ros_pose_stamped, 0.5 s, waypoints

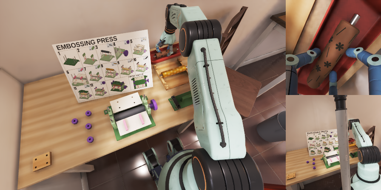R 624 -212 25, 3 1 -100, 100 4 3, 60, tips 0 -38 147, 32 19 147, -34 19 147. Base. Head -22 60. Camera 39 185 642, 46 -19 -87, -37 -93 0
pose: {position: {x: 0.6240, y: -0.2116, z: 0.0254}, orientation: {x: 0.693, y: 0.721, z: 0.013, w: 0.008}}
gripper: {position: 0.0603}
thumb: {thumb_x: 0.0000, thumb_y: -0.0375, thumb_z: 0.1474}
index: {index_x: 0.0325, index_y: 0.0186, index_z: 0.1466}
middle: {middle_x: -0.0344, middle_y: 0.0192, middle_z: 0.1472}
base: {forward: 0.0000, left: 0.0000, turn_left: 0.000}
head: {pan: -0.383, tilt: 1.048}

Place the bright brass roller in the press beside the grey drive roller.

pose: {position: {x: 0.6229, y: -0.2120, z: 0.0610}, orientation: {x: 0.692, y: 0.722, z: 0.013, w: 0.007}}
gripper: {position: 0.0683}
thumb: {thumb_x: 0.0000, thumb_y: -0.0425, thumb_z: 0.1464}
index: {index_x: 0.0365, index_y: 0.0206, index_z: 0.1466}
middle: {middle_x: -0.0363, middle_y: 0.0207, middle_z: 0.1466}
base: {forward: -0.0004, left: 0.0001, turn_left: 0.000}
head: {pan: -0.382, tilt: 1.046}
